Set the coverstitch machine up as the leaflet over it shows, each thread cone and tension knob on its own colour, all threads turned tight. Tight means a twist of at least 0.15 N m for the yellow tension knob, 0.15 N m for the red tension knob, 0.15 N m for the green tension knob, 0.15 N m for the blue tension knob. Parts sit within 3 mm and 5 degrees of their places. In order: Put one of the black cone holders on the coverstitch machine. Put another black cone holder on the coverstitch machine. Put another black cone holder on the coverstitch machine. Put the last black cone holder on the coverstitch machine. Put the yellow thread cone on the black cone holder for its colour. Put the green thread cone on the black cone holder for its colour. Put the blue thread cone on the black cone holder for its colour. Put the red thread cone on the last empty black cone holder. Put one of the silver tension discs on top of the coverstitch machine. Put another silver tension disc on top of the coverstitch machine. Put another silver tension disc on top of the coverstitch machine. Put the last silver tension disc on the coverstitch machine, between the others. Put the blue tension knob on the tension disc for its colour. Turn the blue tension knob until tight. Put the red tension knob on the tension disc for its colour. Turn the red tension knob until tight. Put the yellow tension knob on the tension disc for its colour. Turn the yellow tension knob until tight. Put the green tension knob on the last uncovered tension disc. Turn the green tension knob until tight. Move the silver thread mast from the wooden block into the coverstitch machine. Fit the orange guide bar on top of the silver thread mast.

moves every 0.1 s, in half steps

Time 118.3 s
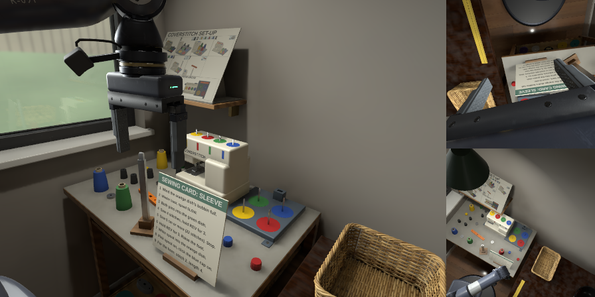C520 R472540344499600500414499551110e392485317

hold
B504500498
B516499491
B531498483
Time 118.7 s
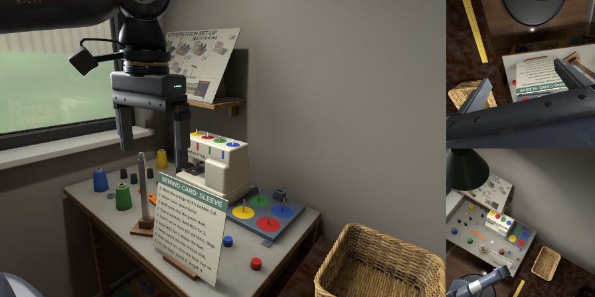C520 R475539345500600501415499553110e394485319

B544497476
B552496471
B556496469
B555496470
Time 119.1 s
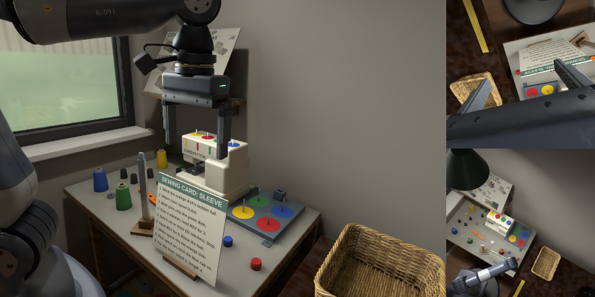C520 R492540357499600500420499560110e407485337

B549496473
B540497478
B527498485
B511499493
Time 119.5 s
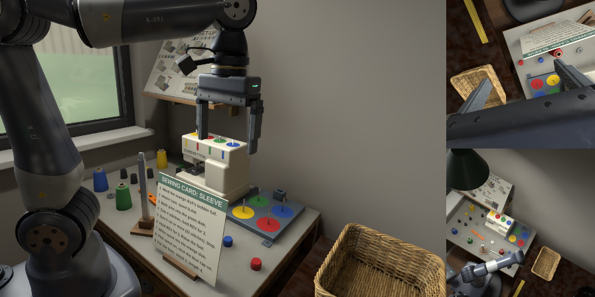C520 R504540364499600500424499564110e420485350

hold
hold
hold
hold
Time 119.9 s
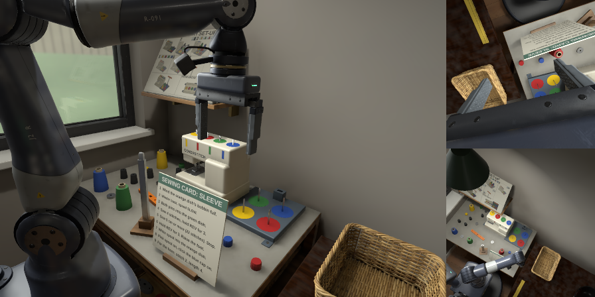C520 R504540363499600500424499565110e420485350

hold
hold
R484508521500496500460
R469520544502492501460
